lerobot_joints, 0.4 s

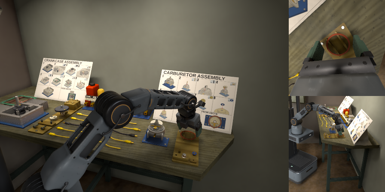R joints -4 39 65 5 53 -13, 689 62 47, 37 10 -92, 26 -97 0, 84. Torso joints 305. Base. Camera 92 -457 514, 50 78 -37, 85 -53 2
{"j1.pos": -4.5, "j2.pos": 39.2, "j3.pos": 65.2, "j4.pos": 4.8, "j5.pos": 53.3, "j6.pos": -12.8, "grip.pos": 89, "t1.pos": 305.3, "forward.pos": 0.0, "left.pos": 0.0, "turn_left.pos": 0.0}

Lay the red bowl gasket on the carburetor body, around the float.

{"j1.pos": -4.5, "j2.pos": 40.0, "j3.pos": 66.3, "j4.pos": 5.0, "j5.pos": 51.4, "j6.pos": -13.0, "grip.pos": 89, "t1.pos": 305.3, "forward.pos": 0.0, "left.pos": 0.0, "turn_left.pos": 0.0}
